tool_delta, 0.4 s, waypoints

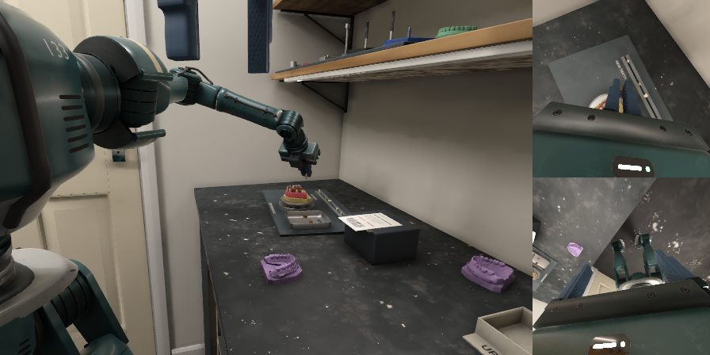R -31 -34 270, 0 100 0, -38 0 -92, 110. L 130 229 958, 32 75 57, 87 0 -49, 8. Base. Camera 340, 0 25 97, 100 -1 0

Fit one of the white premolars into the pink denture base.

R500500500 L470478475470500534498 B500500500
